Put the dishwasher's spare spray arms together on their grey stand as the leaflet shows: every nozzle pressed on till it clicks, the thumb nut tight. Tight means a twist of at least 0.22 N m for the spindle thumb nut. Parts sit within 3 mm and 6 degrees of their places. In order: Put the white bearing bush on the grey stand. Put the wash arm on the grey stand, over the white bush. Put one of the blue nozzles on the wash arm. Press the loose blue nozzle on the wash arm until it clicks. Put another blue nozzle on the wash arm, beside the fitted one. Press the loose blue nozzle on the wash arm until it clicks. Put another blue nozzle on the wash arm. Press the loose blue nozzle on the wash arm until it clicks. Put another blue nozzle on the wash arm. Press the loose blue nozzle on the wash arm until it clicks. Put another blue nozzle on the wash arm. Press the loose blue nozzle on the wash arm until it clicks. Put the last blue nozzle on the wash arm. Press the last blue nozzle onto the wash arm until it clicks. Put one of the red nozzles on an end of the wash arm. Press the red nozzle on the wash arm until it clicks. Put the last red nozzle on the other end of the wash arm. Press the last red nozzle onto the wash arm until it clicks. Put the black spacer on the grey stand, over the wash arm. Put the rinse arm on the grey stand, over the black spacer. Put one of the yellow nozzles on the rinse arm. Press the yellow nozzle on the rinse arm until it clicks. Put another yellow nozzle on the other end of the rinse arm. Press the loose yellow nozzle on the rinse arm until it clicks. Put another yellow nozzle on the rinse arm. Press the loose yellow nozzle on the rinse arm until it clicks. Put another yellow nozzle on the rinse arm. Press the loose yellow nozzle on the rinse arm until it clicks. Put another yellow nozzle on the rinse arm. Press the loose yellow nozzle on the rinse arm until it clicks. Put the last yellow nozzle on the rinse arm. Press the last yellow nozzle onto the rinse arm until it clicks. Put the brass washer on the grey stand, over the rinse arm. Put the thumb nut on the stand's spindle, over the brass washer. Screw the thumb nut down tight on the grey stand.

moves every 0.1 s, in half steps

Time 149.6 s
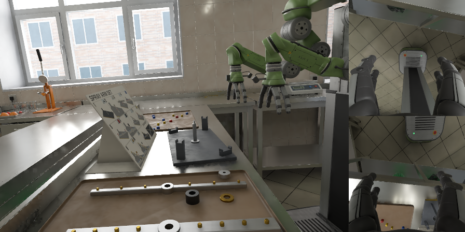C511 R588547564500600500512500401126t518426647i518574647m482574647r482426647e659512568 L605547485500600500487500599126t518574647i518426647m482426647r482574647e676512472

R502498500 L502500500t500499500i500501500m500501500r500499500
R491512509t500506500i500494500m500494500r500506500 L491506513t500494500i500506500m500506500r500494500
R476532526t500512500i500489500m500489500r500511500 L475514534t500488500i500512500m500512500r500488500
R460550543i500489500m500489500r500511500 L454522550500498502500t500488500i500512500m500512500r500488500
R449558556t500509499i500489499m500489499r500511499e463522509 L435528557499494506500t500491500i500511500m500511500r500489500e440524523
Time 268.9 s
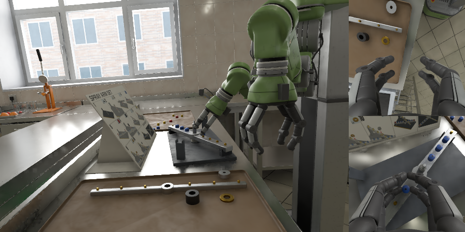C511 R527561472443580521534500594000t518494646i518507646m482513646r482482647e600530524 L556544371500600500599500516055t519536646i518465646m482464646r482535646e596509430

R502504502
hold
Rm500496499
hold
Rm500503500r500496500
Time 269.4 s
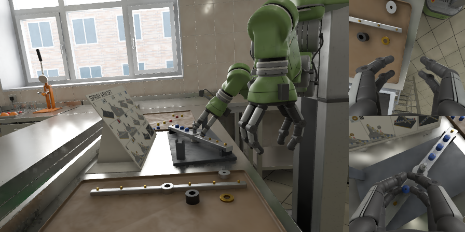C511 R527561472443580521534500594000t518494646i518507646m482512646r482482646e600531524 L556544371500600500599500516055t519536646i518465646m482464646r482535646e596509430

Rr500497499
Rm500503499r500497499
Rm500503499r500496499
Rm500504500r500495500
Rm500504501r500496501
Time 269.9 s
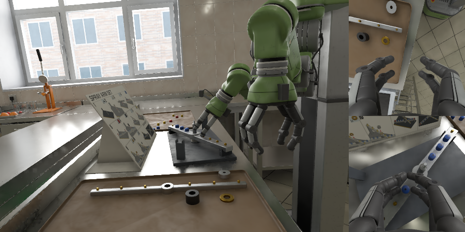C511 R527561472443580521534500594000t518494646i518507646m482516645r482477646e600531524 L555544371500600500599500516055t519536646i518465646m482464646r482535646e596509430

hold
hold
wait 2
R502478502
R502462502
R502472502
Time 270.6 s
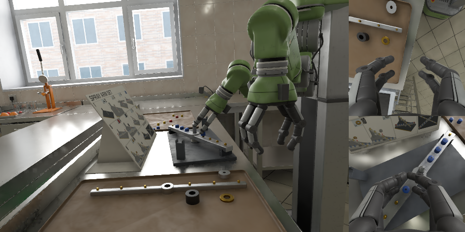C511 R527557472443580521534500594000t518494646i518507646m482519646r482474647e600529523 L555544371500600500599500516055t519536646i518465646m482464646r482535646e596509430

hold
R502498504
hold
Rt500501501i500499501m500498500r500503500
R502500498t500502501i500497501m500496500r500505500
R502500496
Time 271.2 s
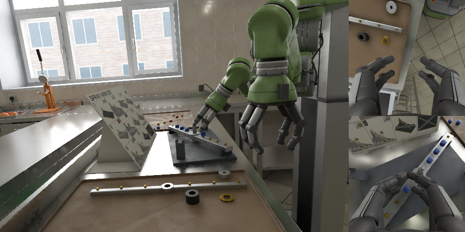C511 R527556471443580521534500594000t518494647i518507647m482517646r482477647e600528523 L555544371500600500599500516055t519536646i518465646m482464646r482535646e596509430

R502500498m500496500r500505500
Rm500496500r500505500
R502500502m500496500r500505500
Rm500496500r500505500
R502500502m500496500r500505500
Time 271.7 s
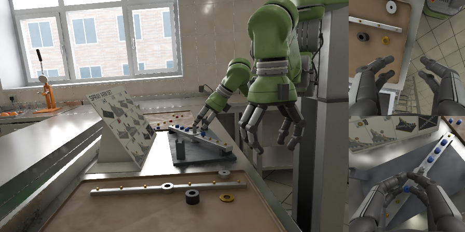C511 R527557471443580521534500594000t518494648i518507648m482512646r482484647e600528523 L555544371500600500599500516055t519536646i518465646m482464646r482535646e596509430

R502500502m500496500r500505500
R502500502m500496500r500505500
R502502502m500496500r500505500
R502508504m500495500r500505500
R502512504m500501500r500505500
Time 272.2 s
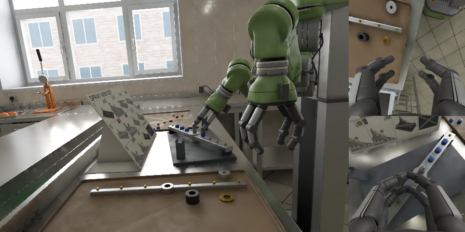C511 R527558471443579521534500594000t518494648i518507648m482506646r482491647e600529523 L556544371500600500599500516055t519536646i518465646m482464646r482535646e596509430

R502516502m500502500r500505500
R504522502t500504498i500494498m500498500r500503499
R504524502t500506497i500492496m500495498r500504497
R504526504m500494499r500504498
R502524504m500493498
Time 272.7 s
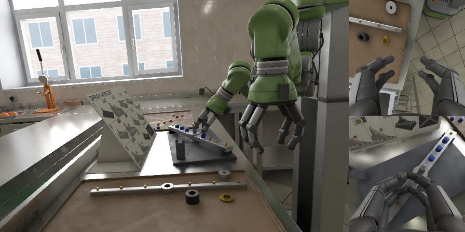C511 R527559471443579520534501594000t518494647i518506647m482508646r482494645e600530523 L556544371500600500599500515055t519536646i518465646m482464646r482535646e596509430

R502526502i500492497
R502528502
Rt500504498i500493497
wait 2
R502510504t500501499i500496498m500495499r500499500
R500490506t500491499i500508499m500505500r500491501
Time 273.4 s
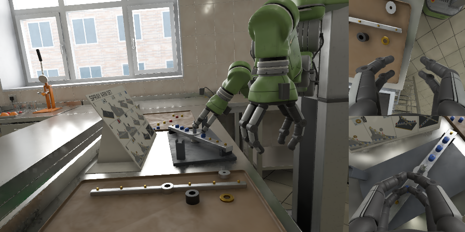C511 R527559471443580520534500594000t518494647i518506647m482508646r482494645e600530523 L556544371500600500599500516055t519536646i518465646m482464646r482535646e596509430

R499466510t500480500i500520500m500517501r500481502
R497442518t500477500i500524500m500522500r500479501
R491434541500498502500m500517500
R480436563500494500500t500493500i500509500
R465454582500492500500
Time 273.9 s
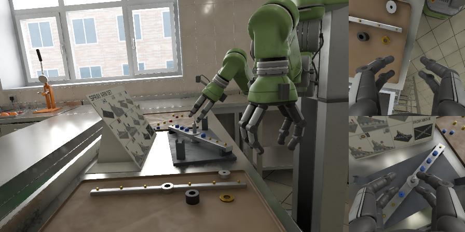C511 R524546479443580519532500595043t518470647i518529647m482528646r482472647e599526527 L556544371500600500599500516055t519536646i518465646m482464646r482535646e596509430

R456474591500490500500
R452492593502488500500t500501500
R450502593502488500500
R452512593500488500500
R452518591500488502500
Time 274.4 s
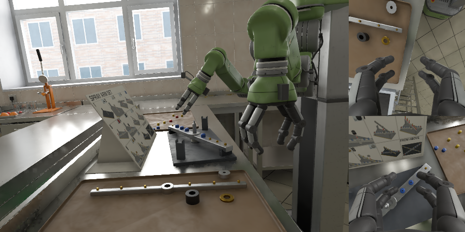C511 R511544504441580512521500598043t518471647i518529647m482529646r482471647e597532542 L555544371500600500599500516055t519536646i518465646m482464646r482535646e596509430

R452524591500488502500
R450528589500488500500
R450532587500488500500
R450534587500488502500
R449534585500488502500
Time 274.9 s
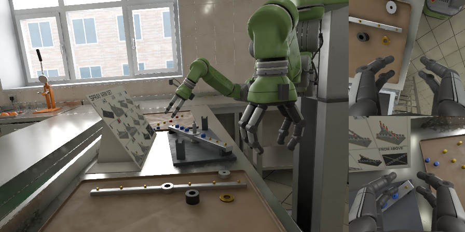C511 R498551525440580506510500599043t518471647i518529647m482529646r482471647e595538555 L555544371500600500599500516055t519536646i518465646m482464646r482535646e596509430

R451536585500488500500
R451540585500488500500
R449540583500490502500
R451538577500490502500
R454536569500492502500
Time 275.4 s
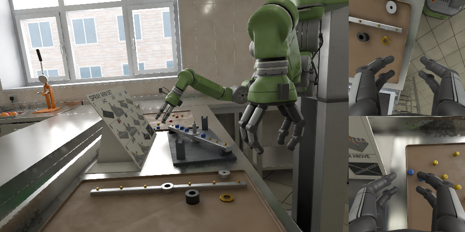C511 R482563550440580499498500600043t518471647i518529647m482529646r482471647e590541564 L556544371500600500599500516055t519536646i518465646m482464646r482535646e596509430

R462530557500494502500
R471522542
R485512523
hold
R502498502
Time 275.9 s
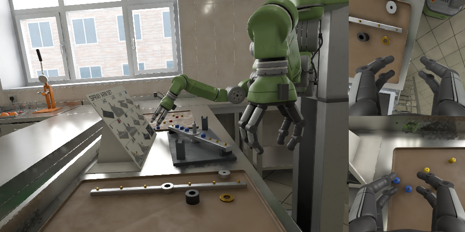C511 R475569559440580497495500600043t518471647i518529647m482529646r482471647e587541567 L555544371500600500599500516055t519536646i518465646m482464646r482535646e596509430

hold
R502500502t500504500i500496500m500498500r500503500
R502510506t500506500i500494500m500495500r500505500
R503518508
R502520506t500506500i500494500m500495500r500505500
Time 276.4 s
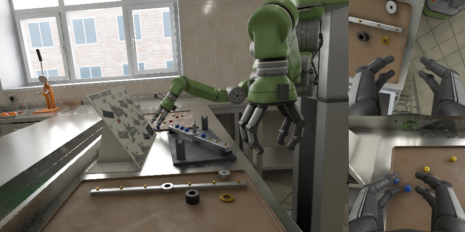C511 R475571560440580497496500600033t518476647i518525647m482525646r482475647e587542568 L555544371500600500599500516055t519536646i518465646m482464646r482535646e596509430

R502520504t500506500i500494500m500495500r500505500
R502514502t500506500i500494500m500495500r500505500
R500508502t500506500i500494500m500495500r500505500
Rt500506500i500494500m500495500r500505500
R502500502t500506499i500494499m500495500r500505500
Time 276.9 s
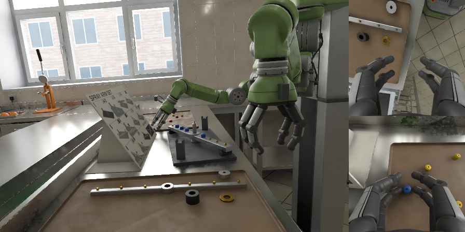C511 R475574560439580497496500600016t518485647i518517647m482519646r482482646e588543568 L556544371500600500599500516055t519536646i518465646m482464646r482535646e596509430

Rt500506500i500494500m500495500r500505500
Rt500505500i500494500m500495500r500505500
Rt500504500i500495500m500501500r500501500
Rt500505500i500494500m500501500r500500499
Rt500505500i500494500
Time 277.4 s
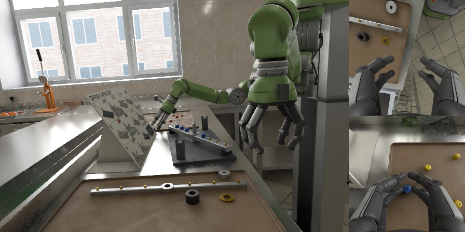C511 R475574560439580497496500600000t518492647i518509647m482517647r482484647e588543568 L556544371500600500599500516055t519536646i518465646m482464646r482535646e596509430

Rt500502499i500497498m500495498r500505498
Rt500504497i500492496m500489497r500511497
Rt500501498i500496497m500493498r500507498
Rr500506499
R502496500
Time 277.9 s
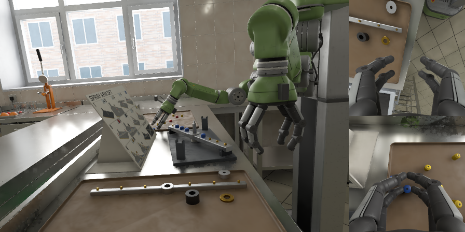C511 R475574560439580497496500600000t518493646i518506646m482516646r482485646e588543568 L556544371500600500599500516055t519536646i518465646m482464646r482535646e596509430

R504474500
R506446498r500506498
R515426485
R528420466500498500500
R541426447
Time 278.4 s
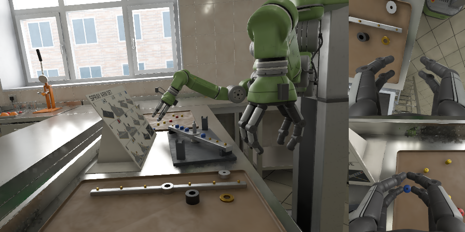C511 R478560556439579497495500600000t518493646i518506646m482516646r482485647e587540566 L555544371500600500599500516055t519536646i518465646m482464646r482535646e596509430

R548438435
R551452425500498498500
R553460420500496498500
R555468416
R555474414500498500500
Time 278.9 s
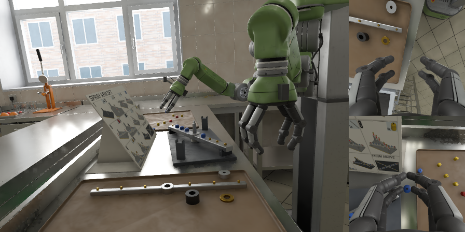C511 R492547535439580496493500600000t518493646i518506646m482516646r482485647e592537559 L555544371500600500599500516055t519536646i518465646m482464646r482535646e596509430

R557478414
R557482414500496500500
R557488414
R557490414500498498500
R557494414500498498500
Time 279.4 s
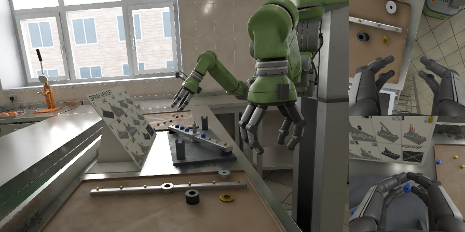C511 R507543511439579495491499600000t518493646i518506646m482516646r482485647e598536551 L556544371500600500599500516055t519536646i518465646m482464646r482535646e596509430

R555496414
R555500414498496500500
R557504414
R557506414500496500500
R557510414
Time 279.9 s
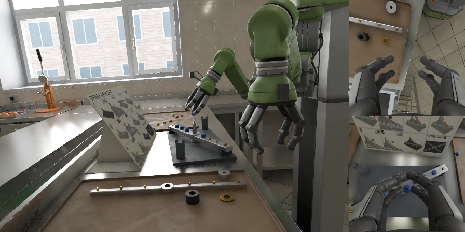C511 R522544487440579494489499599000t518493646i518506646m482516646r482485647e602534541 L556544371500600500599500516055t519536646i518465646m482464646r482535646e596509430

R557516416
R555522418498496500500
R549530425
R544538435
R533542456
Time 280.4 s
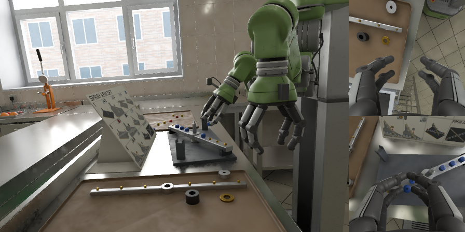C511 R535551465440579493487499599000t518493646i518506646m482516646r482485647e606534531 L556544371500600500599500516055t519536646i518465646m482464646r482535646e596509430

R522540475
R511524489498498498500
hold
hold
hold
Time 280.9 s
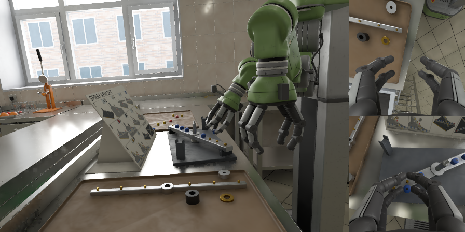C511 R538557461440580492486500599000t518493646i518506646m482516646r482485647e607536531 L555544371500600500599500516055t519536646i518465646m482464646r482535646e596509430

hold
R488502501
R476506500
R476508498
R484510499
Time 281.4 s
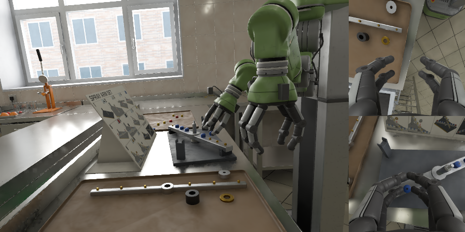C511 R534559461440580492486500599000t518493646i518506646m482516646r482485647e605535530 L555544371500600500599500516055t519536646i518465646m482464646r482535646e596509430

R492510501
R500508502
R502506504
R502506502
R502504502
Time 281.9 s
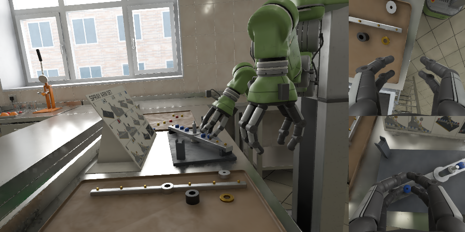C511 R532561460440580492486500599000t518493646i518506646m482516646r482485647e605536530 L556544371500600500599500516055t519536646i518465646m482464646r482535646e596509430

hold
hold
hold
Rm500503499r500497499
hold
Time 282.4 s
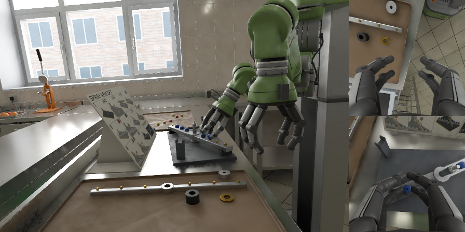C511 R532561460440580492486500599000t518493646i518506646m482516646r482485646e605536530 L556544371500600500599500516055t519536646i518465646m482464646r482535646e596509430

hold
Rm500504500r500496500
Rm500505501r500495501
Rm500506501
Rm500504501
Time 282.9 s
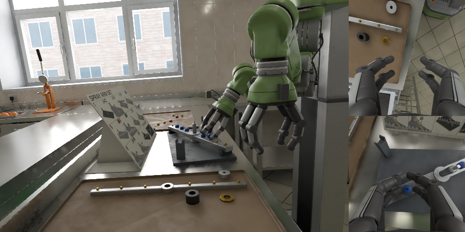C511 R532562461440580492486500599000t518493646i518506646m482522646r482479646e605537530 L555544371500600500599500516055t519536646i518465646m482464646r482535646e596509430

hold
Rr500499500
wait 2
R502478502
R502460502
R502470502
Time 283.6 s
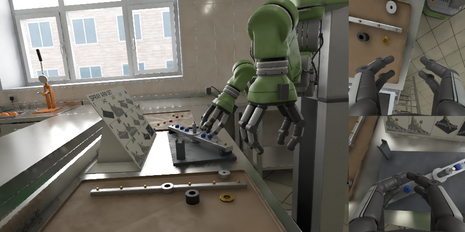C511 R532557460440580491486500599000t518493646i518506646m482524647r482477647e605535529 L555544371500600500599500516055t519536646i518465646m482464646r482535646e596509430

R502490502
hold
hold
Rt500501501i500499501m500497500r500503500
Rt500503501i500498501m500495500r500505500
R502500504m500495500
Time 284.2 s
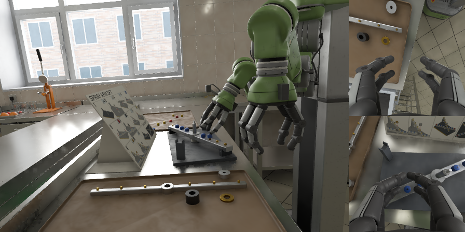C511 R532556460440580492486500599000t518493647i518507647m482522647r482479647e605534529 L555544371500600500599500516055t519536646i518465646m482464646r482535646e596509430

Rm500495500r500505500
R502500502m500495500r500505500
R502500502m500495500r500505500
R502502502m500495500r500505500
Rm500495500r500505500
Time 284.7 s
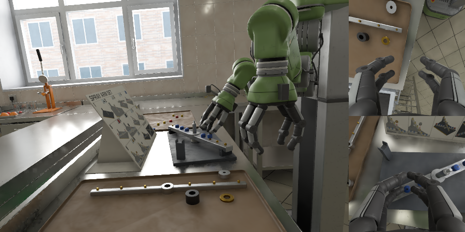C511 R532557461440580492486500599000t518494648i518507648m482515647r482486647e605535529 L555544371500600500599500516055t519536646i518465646m482464646r482535646e596509430

R502500502m500495500r500505500
R502502502m500495500r500505500
R502506502m500495500r500505500
R502512502m500495500r500505500
R502516502m500495500r500500499
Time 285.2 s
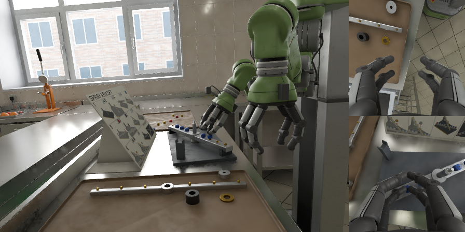C511 R532558460440580491486500599000t518494648i518507648m482510647r482492647e605535529 L556544371500600500599500516055t519536646i518465646m482464646r482535646e596509430

R502520504t500505498i500492497m500495498r500505498
R502524504t500506497m500494497r500506497
R504524502r500506498
R502524502
R502526504t500505498i500492497
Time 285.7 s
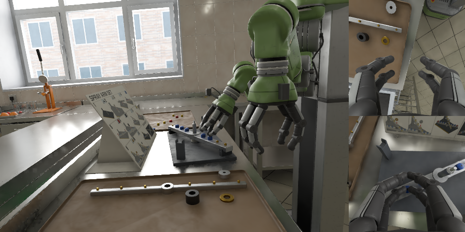C511 R532559460440579491486501599000t518495647i518507648m482510646r482492647e605536530 L556544371500600500599500515055t519536646i518465646m482464646r482535646e596509430

Ri500493497
Rt500504498
hold
Ri500494497
R502522504t500504498r500506498
R502508504t500497499i500502498m500500499r500500499
R500488504t500484500i500514500m500511500r500488500
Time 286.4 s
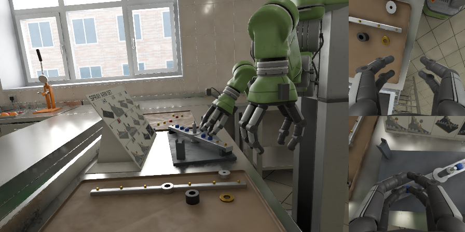C511 R532560461440580491486500599000t518493647i518507646m482510646r482491646e605536530 L556545371500600500599500516055t519536646i518465646m482464646r482535646e596509430

R497464508t500477500i500523500m500519501r500481500
R491442517t500479500m500518501r500481501
R482436535
R467434554
R456444569t500499500r500498500
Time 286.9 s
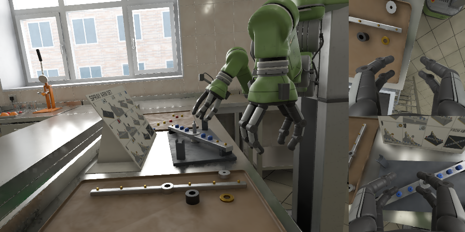C511 R526544469440580491486501599044t518470647i518530647m482528647r482472647e602531531 L556544371500600500599500516055t519536646i518465646m482464646r482535646e596509430

R449462579m500501500
R445478586502502500500t500501500i500499500
R446488588
R445498586500504502500
R445504586
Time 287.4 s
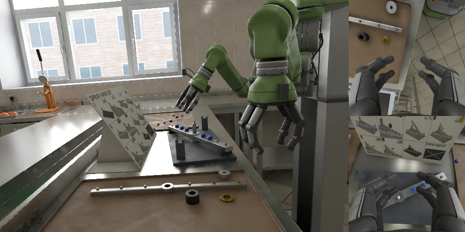C511 R512540490440580492487500599043t518470647i518529647m482529647r482471647e597532541 L555544371500600500599500516055t519536646i518465646m482464646r482535646e596509430

R446512588
R446516588
R445522586500502500500
R445524584
R447528584
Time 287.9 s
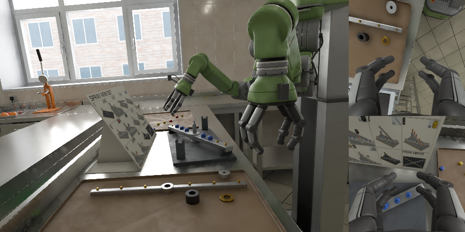C511 R497546513440580493488500599042t518471647i518529647m482529647r482471647e592535551 L555544371500600500599500516055t519536646i518465646m482464646r482535646e596509430

R447532584
R447534582500502502500
R447538580e484502527
R447542576
R447544574
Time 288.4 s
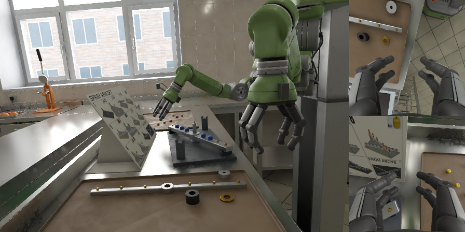C511 R480557537440580493489500599042t518471647i518529647m482529647r482471647e587537559 L556544371500600500599500515055t519536646i518465646m482464646r482535646e596509430

R450546569500502502500
R454546561
R463540546
R474532534
R487518517
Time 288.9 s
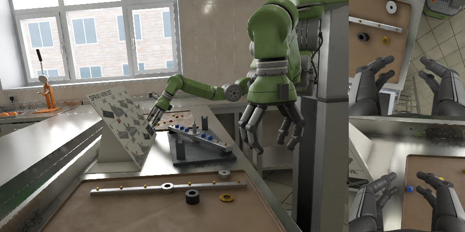C511 R469568550440580494490500599042t518471647i518529647m482529647r482471647e581538564 L555544371500600500599500516055t519536646i518465646m482464646r482535646e596509430

hold
hold
hold
R501496522
R499496540
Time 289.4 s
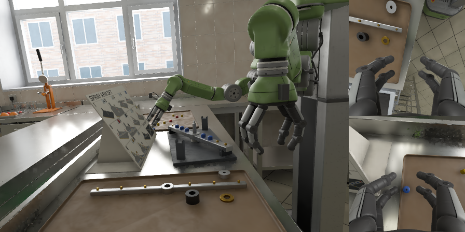C511 R469568553439579494490500599042t518471647i518529647m482529647r482471647e581538565 L556545371500600500599500516055t519536646i518465646m482464646r482535646e596509430

R498500536
R502504526
R503506512
R502508504
R502510502
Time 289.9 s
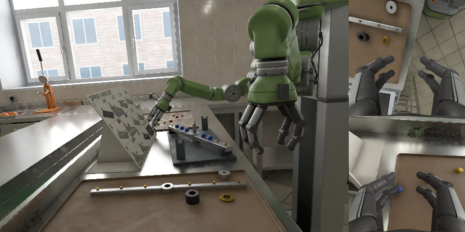C511 R468570557439579494490500599042t518471647i518529647m482529647r482471647e581538567 L556544371500600500599500516055t519536646i518465646m482464646r482535646e596509430

R502508502
hold
hold
R502500502
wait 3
R503498508
